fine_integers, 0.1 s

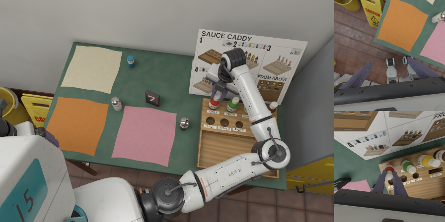R 350 -575 949, 0 0 -100, -81 -59 0, 24. L 355 114 1032, 0 0 -100, 0 -100 0, 128. Base. Camera 13 -212 1838, 36 -15 -92, -36 -93 1
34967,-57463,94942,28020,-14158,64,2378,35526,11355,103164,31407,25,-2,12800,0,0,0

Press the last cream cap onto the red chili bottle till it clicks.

34966,-57462,94730,28017,-14158,62,1780,35525,11356,103164,31406,24,-2,12800,-23,1,-2
